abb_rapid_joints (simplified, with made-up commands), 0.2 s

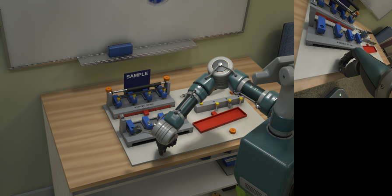R joints 96 4 -113 99 74 -100 152, 474 45 32, 0 -1 -100, 56 -83 1, 4, tips 15 37 124, 24 55 126, 6 56 125, -10 40 63, -22 39 57. Torso joints 576. Camera -320 953 1197, 56 -57 -60, -69 -72 4
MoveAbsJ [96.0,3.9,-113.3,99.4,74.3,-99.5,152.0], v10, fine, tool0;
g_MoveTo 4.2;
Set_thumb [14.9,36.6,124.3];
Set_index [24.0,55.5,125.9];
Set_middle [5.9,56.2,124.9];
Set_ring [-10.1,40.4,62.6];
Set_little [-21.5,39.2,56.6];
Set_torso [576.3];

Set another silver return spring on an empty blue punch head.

g_MoveTo 0.0;
Set_thumb [16.0,40.5,123.2];
Set_index [23.3,52.4,125.1];
Set_middle [5.7,53.4,124.2];
Set_ring [-10.1,41.4,60.6];
Set_little [-21.5,40.2,54.6];
